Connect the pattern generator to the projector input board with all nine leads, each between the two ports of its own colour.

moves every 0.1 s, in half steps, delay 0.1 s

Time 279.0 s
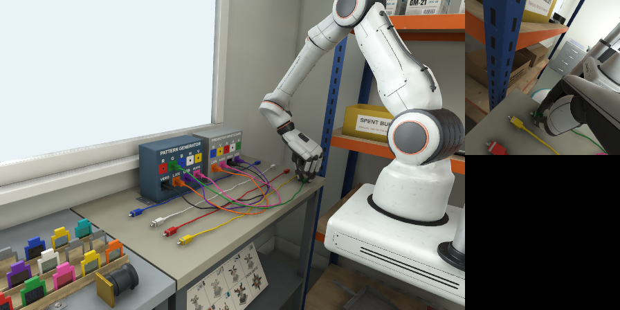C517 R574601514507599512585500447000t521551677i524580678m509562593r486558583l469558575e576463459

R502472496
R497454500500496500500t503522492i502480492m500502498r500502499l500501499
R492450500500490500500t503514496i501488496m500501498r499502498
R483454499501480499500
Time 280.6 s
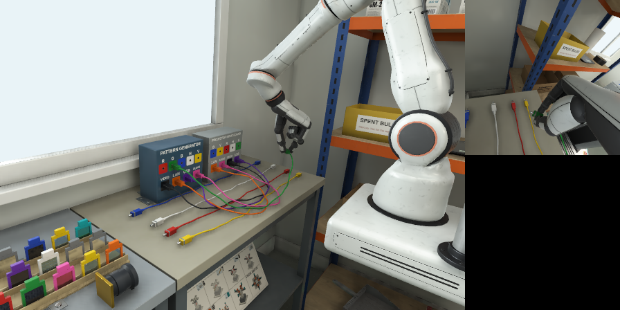C517 R553573515498599515598499518000t522552677i523580678m509564588r486561579l469560572e583450435

R465492503501466501500t503525491i505475490
R463496504501466501500
R463500502501466501500t502522492i503478491
R463502502501466501500t502525491i502475490
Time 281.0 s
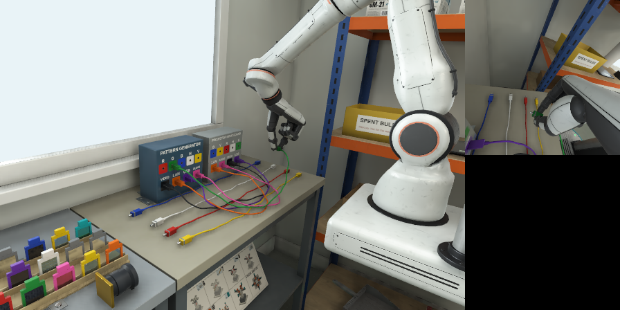C517 R544571516493599514588500547000t522552677i525580678m509564588r486561579l469560572e584448431

R465504503501468501500t503525491
R470504503501472501500
R477502502501476501500
R484500501501482501500i504476490
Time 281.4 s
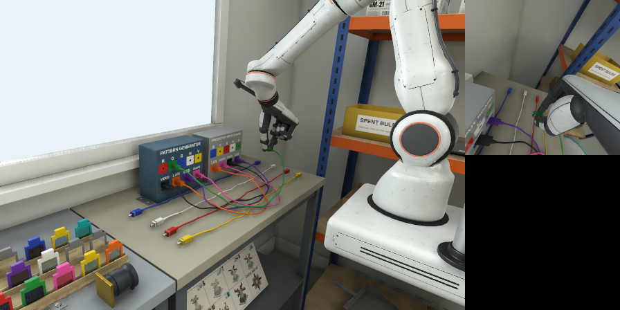C517 R537573517490599513576499564000t522552677i523581678m509564588r486561579l469560572e585448430

R492500500501490501500t502522492i503478491
R497500500t502514496i502485495r500501499
Rt501512496i502488496
hold
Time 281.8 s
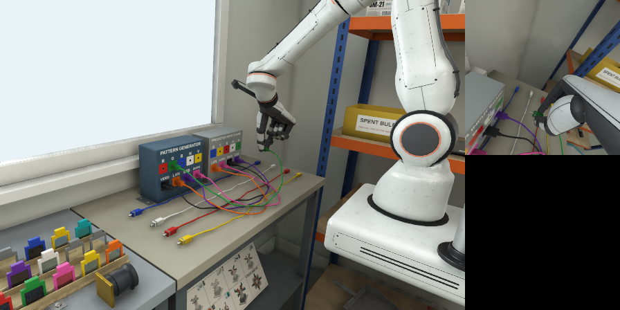C517 R534573517488599512570499571000t522551677i523581678m509564588r486561579l469560572e585447429

hold
R494502505
R483504514500498500500
R471506522
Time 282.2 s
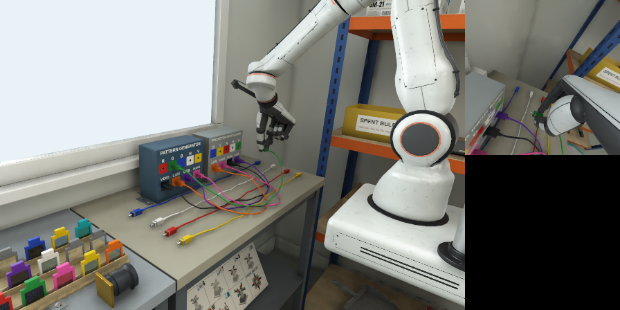C517 R533573517488599512570500571000t522551677i523581678m509564588r486562579l469560572e585448430

R462508527500496500500
R461510528t501514496i502487495m500500501
R462508527501496501500t502516495i503484494
R472504520t502519494i503482493
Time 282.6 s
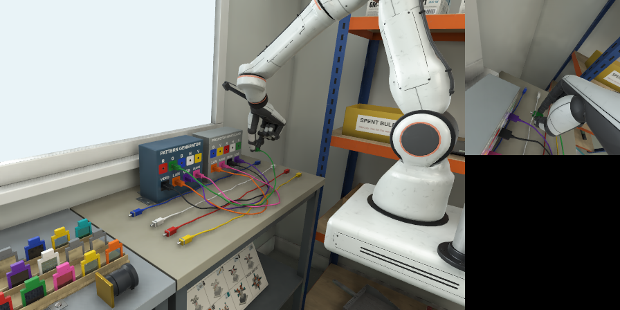C517 R525575523489599512569499573000t522551677i523581678m509564588r486562579l469560572e578451435

R483502514501498501500t502521493i503480492
R494500505t502519494i503481493
Rt501512497i502489497m500500499
hold
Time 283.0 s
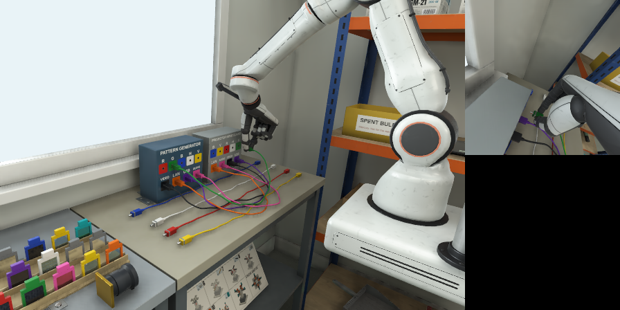C517 R521576526488599512567499574000t522551677i523580678m509564589r486562579l469560572e575453438

R501498499i502488496
hold
hold
hold
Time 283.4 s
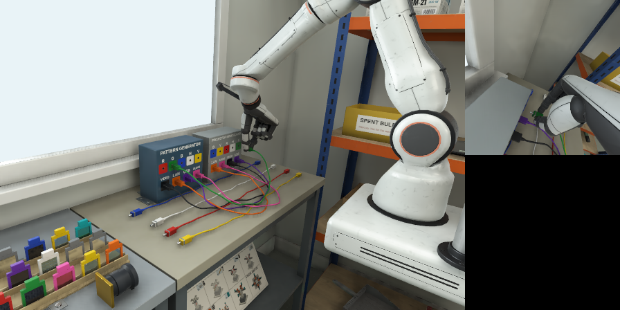C517 R521576526488599512567499574000t522551677i523581678m509564588r486562579l469560572e575453437

R501498499
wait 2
R493498507
R485498514
R485498514
R490496510
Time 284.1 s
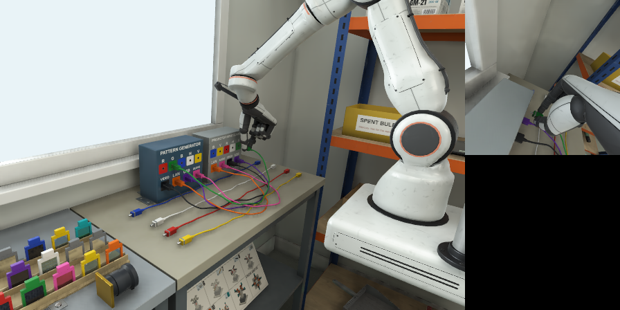C517 R519576528488599512567499574000t522551677i523581678m509564588r486562579l469560572e574454439

R493496507
R493498507
R494498505
R496498504
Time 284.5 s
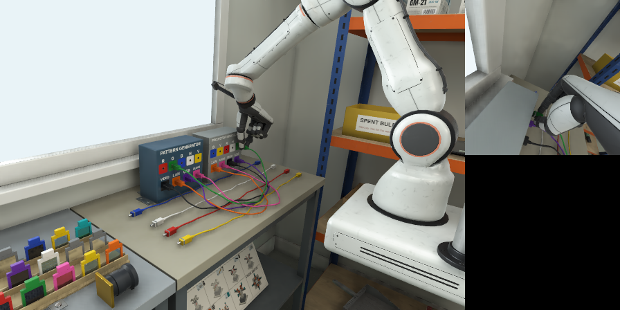C517 R516576530488599512567499574000t522551677i523581678m509564588r486562579l469560572e572455440

R496496504t502514496i502487496m500500501
Rt503516495i503484494
R499498501t503518494i503481493
Rt504520493i504479492
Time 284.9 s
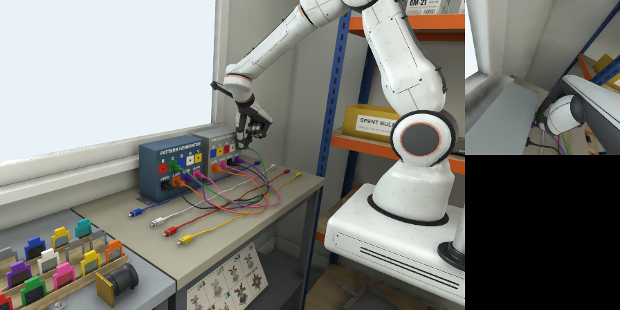C517 R516576530488599512568499574000t520551677i523581678m509564589r486562579l469560572e571455440

Rt504523492i504476491
Rt504525491i504474489
hold
Rt505524491
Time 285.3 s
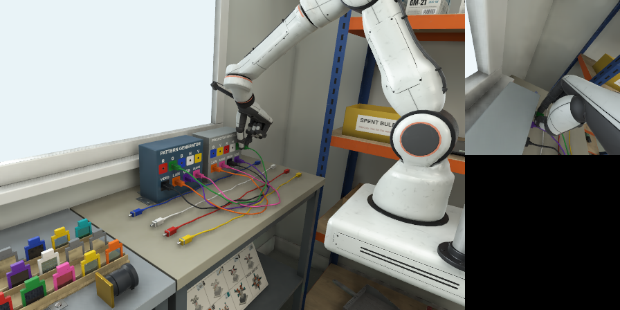C517 R516576530488599512568499574000t520552677i523581678m509564589r486562579l469560572e571455440

R499498501499504501500i505475490
R497498500499508501500
R496498501500508500500
R494496503501508501500
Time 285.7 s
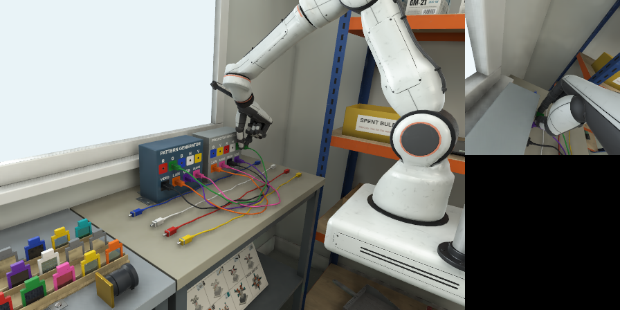C517 R516576530488599511570500571000t521553676i525581678m509564589r486562579l469560572e571456441

R493496504501506501500
R493496504500504500500
hold
R494498503501500501500
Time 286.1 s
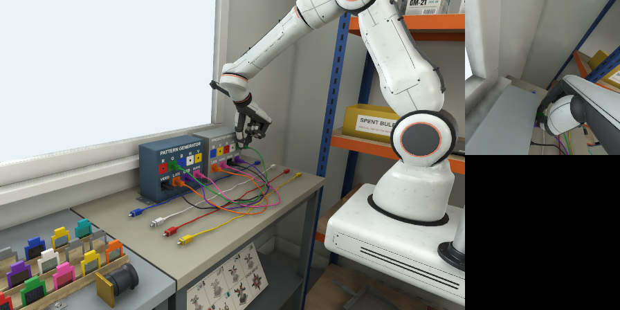C517 R516576531489599512574500567000t519553676i525581679m509564589r486562579l469560572e569457442

Rt508523492i502474489
hold
R493498501501500501500
R494498503501504501500
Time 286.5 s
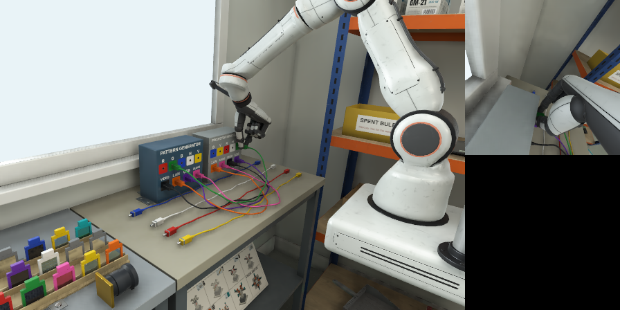C517 R516576531489599512574500567000t519553676i524581678m509564589r486562579l469560572e569457442

R494498503503508503500
R494498503503508503500
R493498504503508503500t510523492
R491498505504506504500
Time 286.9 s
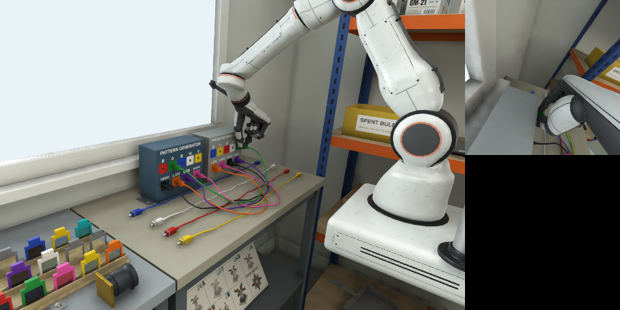C517 R515576531489598514577500563000t519553676i524581678m509564589r486562579l469560572e568458442

R491498505504506504500
R491496505
hold
hold
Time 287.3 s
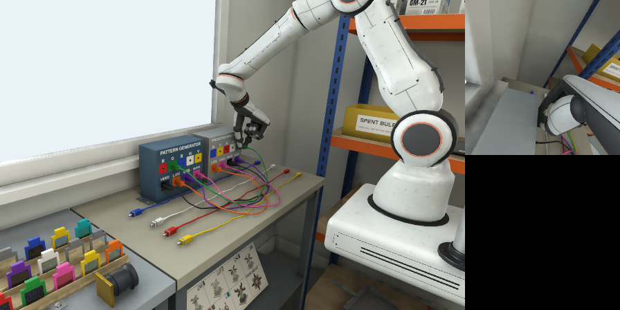C517 R515576531488598516580500560000t518553676i524581678m509564589r486562579l469560572e567458442

Rt511523492
hold
R491498505501498504500
R491498505504496507500t512523492
R491498508507496507500
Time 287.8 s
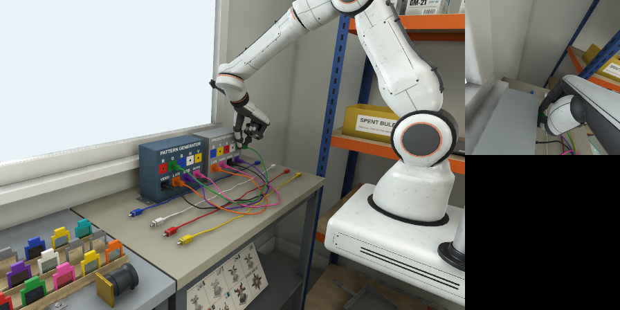C517 R515576531487598516580501560000t519553676i524581678m509564589r486562579l469560572e568458442

R488498508507496507500
R488496508
Rt504525491i503475490
hold
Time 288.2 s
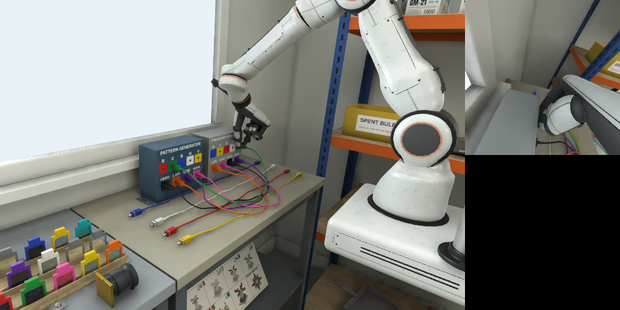C517 R514576531483597519579502561000t521553676i524581678m509564589r486562579l469560572e569457441

hold
R499500501t503518494i503480493
Rt502506498i501493498
R500500503t501499500i500501500
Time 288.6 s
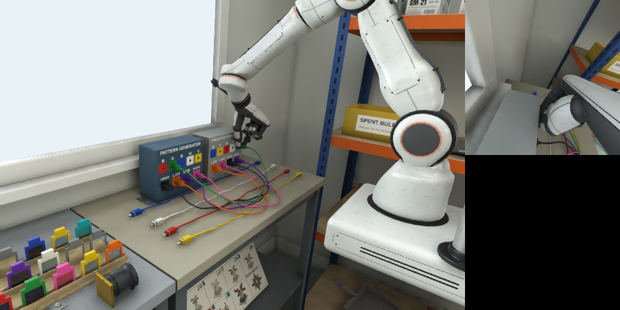C517 R514576532483597519579502561000t519553676i522582678m509564589r486562579l469560572e569457441

R501500501t501499500
R504502496497496497500t501498500i500502500
R513502491495492494500t501498500i500502500
R520504487495490491500t501497500i500503500
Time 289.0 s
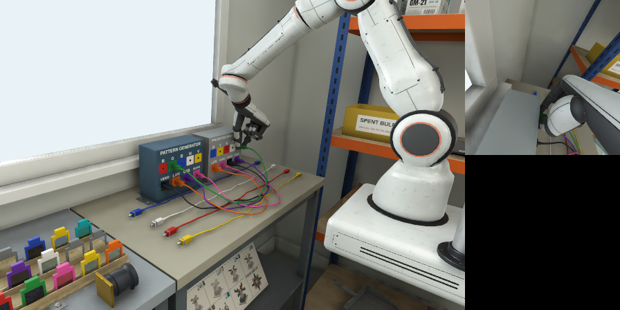C517 R514576531484597518578502562002t519550676i522584679m509564589r486562579l469560572e569457441

R525504482493488490500
R519504485492488491500
R515502489495492494500m500498504r500498505l501497503
Rt501499500m500497506l500498503
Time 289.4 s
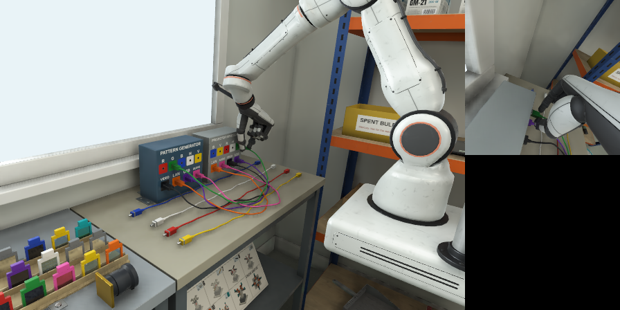C517 R518577528489599511572500569006t520547676i523586679m509564589r486562579l469560572e571455440

Rm500499510r500497510l500498506
Rm500500506r500499506l501499504
R501500499t501500500r500501505l502497505
Rt501502500i500495499m500500507r500499506l501498507
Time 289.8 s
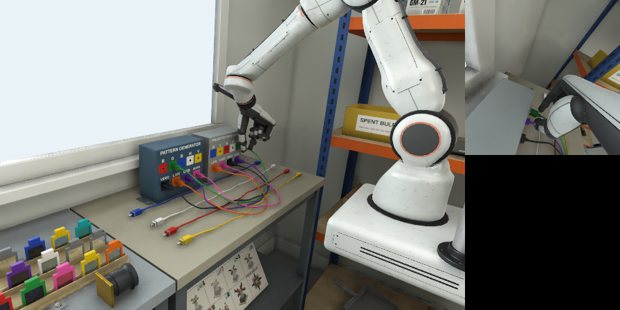C517 R519577527490599510572500570006t520547676i523587679m509562598r486559589l469557578e571455440

Rt501504500i500493499r500498505
Rt500504500
Rt500504500i500496500
Rt500504500i500496500
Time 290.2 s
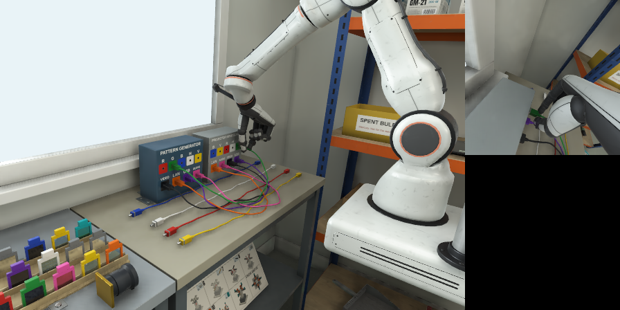C517 R519578527490599510572500570000t521550676i523581678m509561605r486557594l469555585e571455440

Rt500504500
Rt500502499
Rt501508497i501492497m500500497r500501496l501501497
Rt502510497i502489496m500499495r500500496l501501496
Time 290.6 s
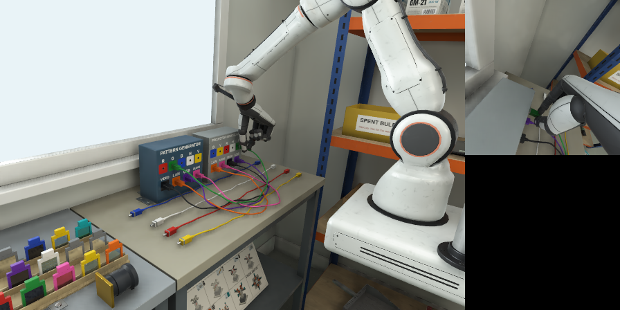C517 R519578527490599510572500570000t521552677i523579679m509562605r486557594l469555585e571455440

Rt502510497r500500496l502501496
Rt502511497i502489496m500500495r500500496l501501496
Rt502513496i502487495m500500495r500500496
Rt502515495i502484494r500501496l500501497
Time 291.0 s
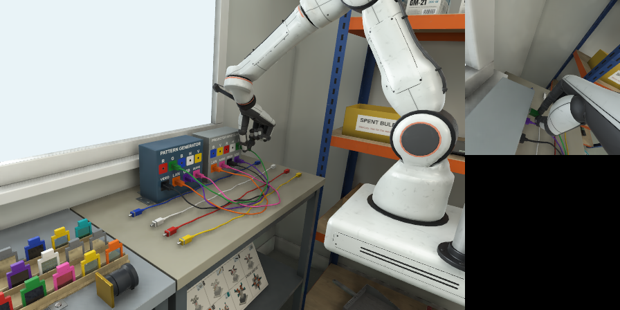C517 R519578527490599510572500570000t521554676i523577678m509561600r486557589l470556580e571455440

Rt503519493i504481492m500500496r500501496l500501497
R499496501500502500500t503521492i504479491m500500496r500501496l500501497
R497494503500504500500t503522492i504477491m500500496r499501496l500501497
R494494505500506500500m500501496r499501496l500501497
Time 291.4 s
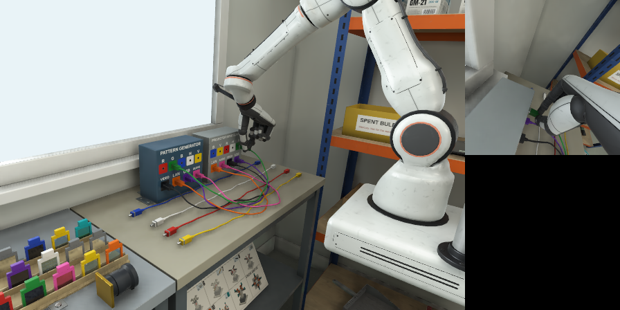C517 R519578527490599510572500569000t521555675i524577678m509561594r486558584l470558576e571455440

R493494507500506500500
R491494508500506500500t504522492i504477490m500502498r500502498l500501498
R488496508501506501500
R487496509501506501500
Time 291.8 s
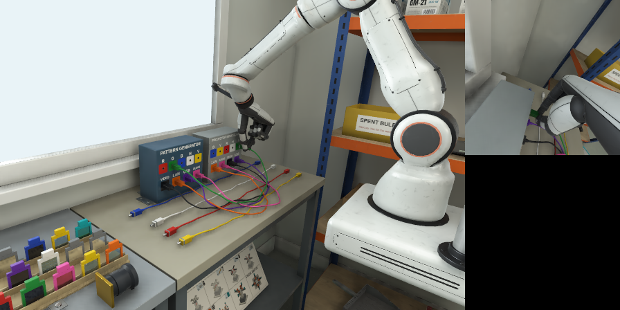C517 R519577528492599510576500565000t518556675i523577678m509563590r486559580l469559573e570457441

R485496511501506501500
R483496511501504501500
R483496511501504501500
hold
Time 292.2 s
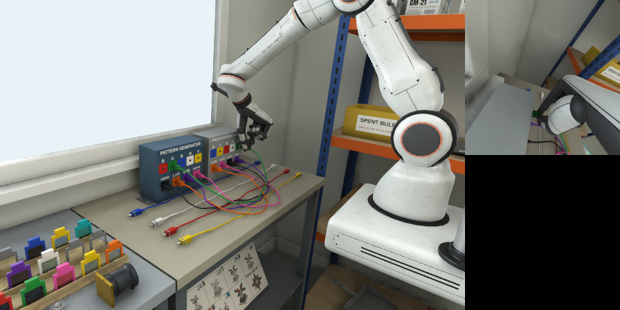C517 R518577528493599511579499561000t516558675i523578678m510564590r486560580l469560572e568458443

hold
hold
R494498503t507517494i504477491l501499501
R500498500t506506498i502490496m499501504r500499502l501499502
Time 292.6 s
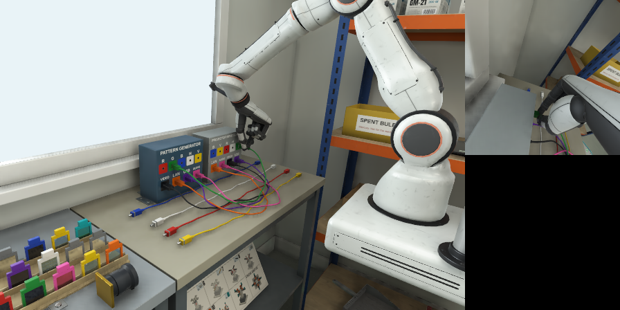C517 R518577529493599511580499560000t516558675i523578678m510564590r486560580l469560572e567459443

Rt505493501i500504499m500496509r500497509l501498506
R500496500t504488502i499509500m500499508r500497512l501498507
R504484496t505488502i499510500
R515470489t504490502m500500503r500500506l500499502
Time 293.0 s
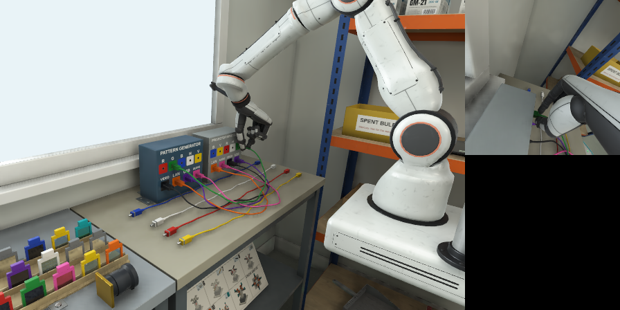C517 R518576529492599511579500561002t520549676i523584678m509562598r486557590l470557579e568458443

R529454481500504500500t501497500i499502500m499500503l500500502
R539448477500512500500t500501500m499500503l500500502
R543464485500522500500m500500503l500500502
R546486490500532500500t499502500i500499500m500500503l500500502
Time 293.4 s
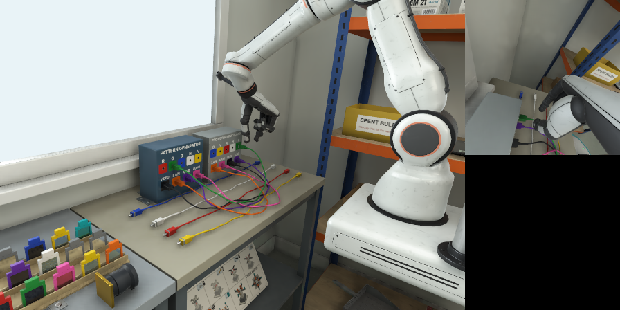C517 R524567525492599512583500556009t522545677i522588678m509562602r486557594l469557581e574453438

R543500496499538499500m500500503l500500502
R541506497499538499500
R541514497499538499500l501499501
R540518499500538500500m500500501l501499501
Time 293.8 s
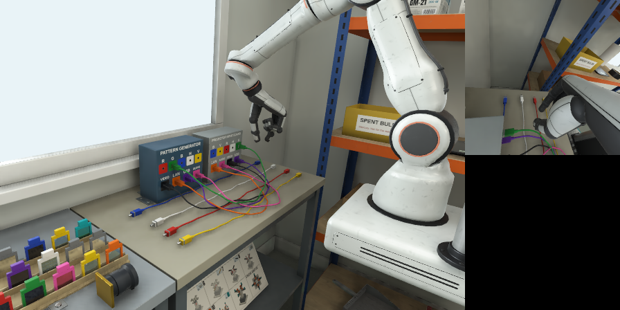C517 R533567524496599514595500531007t521546677i522587678m509562605r486557594l469557583e574454439

R540524499500538500500
R537526498499538499500
R537526498499538499500
R537526498500538500500
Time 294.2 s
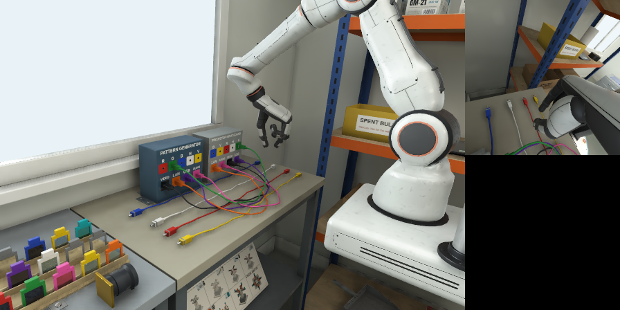C517 R541572524500599515600499502007t521546677i522587678m509562605r486557594l470556584e572457445

R538526497500536500500
R537526498499536501500
R537526498499536501500
R540526499499536499500
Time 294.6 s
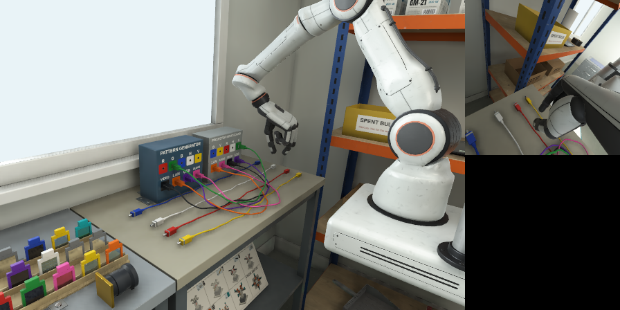C517 R550579524504599514596500474007t521546677i522587678m509562605r486557594l470556584e571460451

R542528499500538500500
R547532497500536500500
R547532497500532500500
R541528497500526500500
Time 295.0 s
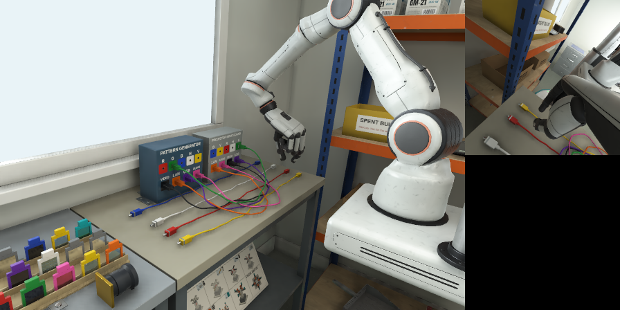C517 R559586523508599512585499448007t521546677i522587678m509562605r486557594l470556584e572464458

R533520497500518500500
R524514497499512501500
R513506499500506500500
R504500499500502500500
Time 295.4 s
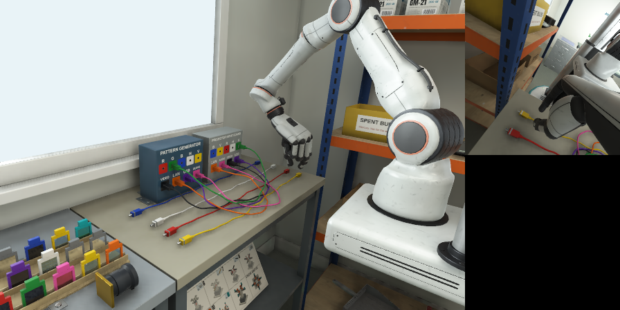C517 R566590523509599511578500437007t521546677i522587678m509562605r486557594l470556584e575466462

hold
hold
R507504507
R515512516
R522522523
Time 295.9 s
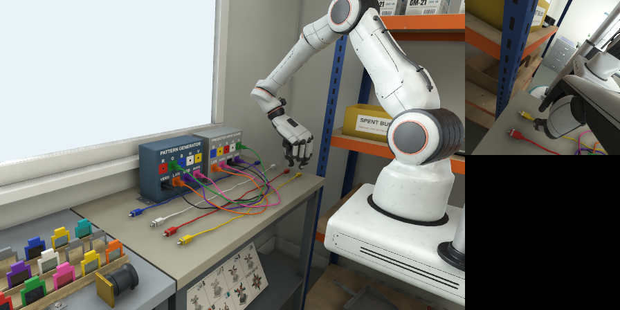C517 R567591524510599511577499437007t521546677i522587678m509562605r486557594l470556584e575466463

R523526525
R518530516
R508530506
R503524500
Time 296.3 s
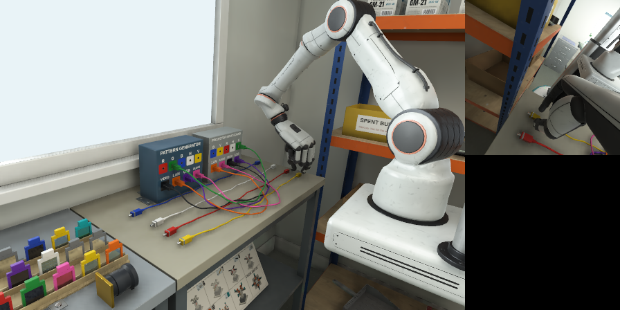C517 R571597529510599510577499437007t521546677i522587678m509562605r486557594l470556584e575470467

R501514499
R500510497
R500508497
hold
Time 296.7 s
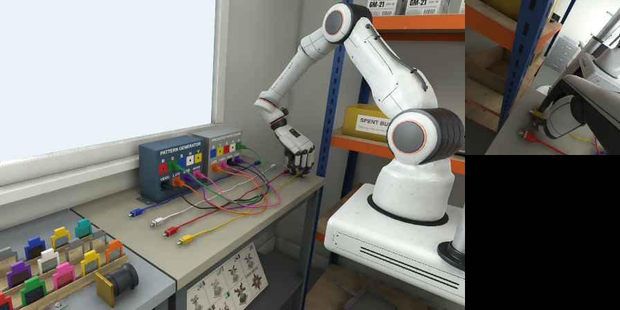C517 R570601529510599511577499437007t521547677i522587678m509562605r486557594l470556584e574472469

Rt500499500
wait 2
Rt500504500i501496500
hold
Ri501495500
R503504497t500505500i500496500
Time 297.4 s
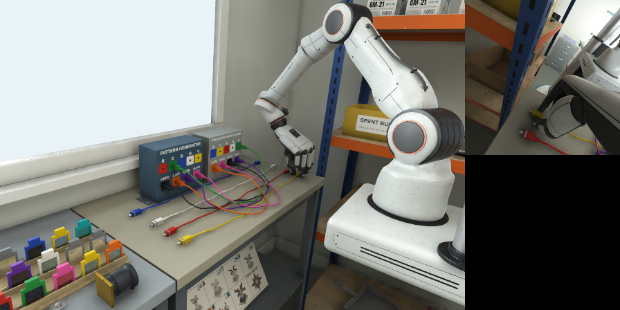C517 R570601529509599511577500437004t522548677i523584678m509562606r486557594l470556584e574472469

Rt500506500i500496500
Ri499500500
Rt500506498i500495498m500500499
Rt501515495i502486495m500500496r500500496l500500497
